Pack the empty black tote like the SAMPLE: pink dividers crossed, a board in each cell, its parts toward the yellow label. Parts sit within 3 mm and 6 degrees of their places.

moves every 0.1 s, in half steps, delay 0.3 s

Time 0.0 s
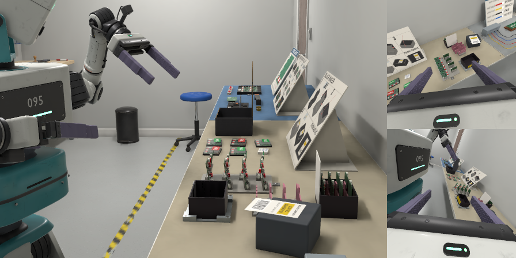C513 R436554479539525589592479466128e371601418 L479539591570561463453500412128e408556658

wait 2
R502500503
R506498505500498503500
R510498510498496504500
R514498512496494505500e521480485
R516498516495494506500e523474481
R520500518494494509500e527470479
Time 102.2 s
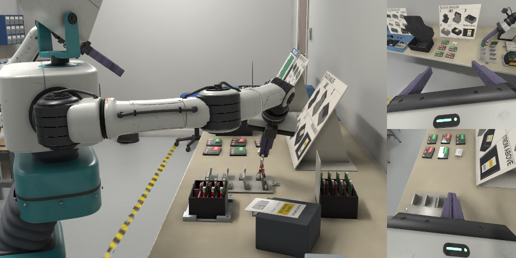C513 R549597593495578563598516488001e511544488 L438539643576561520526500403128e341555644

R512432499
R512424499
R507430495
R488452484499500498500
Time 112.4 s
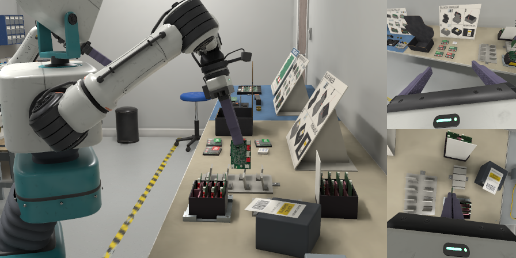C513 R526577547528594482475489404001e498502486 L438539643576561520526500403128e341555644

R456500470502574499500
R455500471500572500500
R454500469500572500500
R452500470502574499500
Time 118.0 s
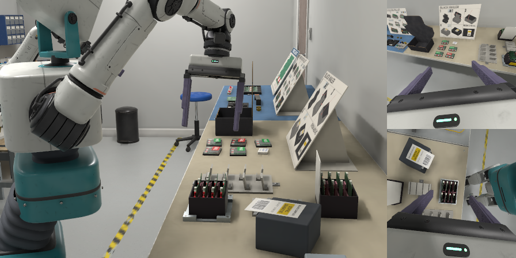C513 R508565539488595471402493516115e483486492 L438539643576561520526500403128e341555644

done
